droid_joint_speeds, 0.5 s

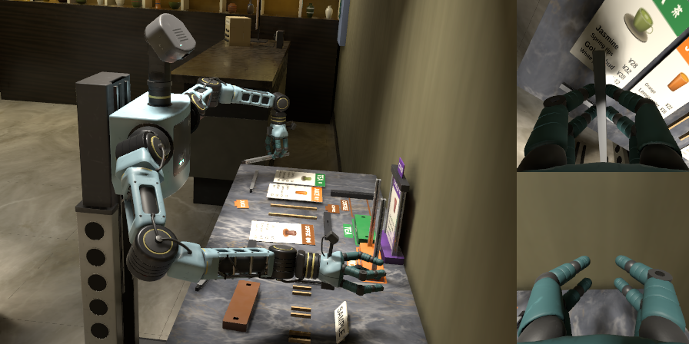R joints 27 58 -48 99 137 34 15, 649 -323 162, 100 -2 -3, -2 -100 1, 33, tips 18 -25 130, 19 25 131, -19 25 131, -19 -25 131. L joints 41 94 -53 68 98 -80 105, 345 666 110, 0 0 -100, 65 -76 1, 6, tips 18 8 129, 19 -14 131, -19 -13 131, -19 9 130. Torso joints 632. Base. Camera 462 -1426 782, -8 94 -34, 99 11 5

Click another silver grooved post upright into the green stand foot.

[0.00, 0.00, 0.00, 0.00, 0.00, 0.00, 0.00, 0.70, 0.000, 0.000, 0.000, 0.000, 0.000, 0.000, 0.000, 0.000, 0.000, 0.000, 0.000, 0.000, 0.27, 0.52, -0.52, 0.54, 0.95, 0.87, -0.48, 1.00, 0.003, 0.000, 0.002, 0.000, 0.000, 0.000, 0.000, 0.000, -0.002, 0.000, 0.000, 0.000, 0.000, 0.000, 0.000, 0.000]
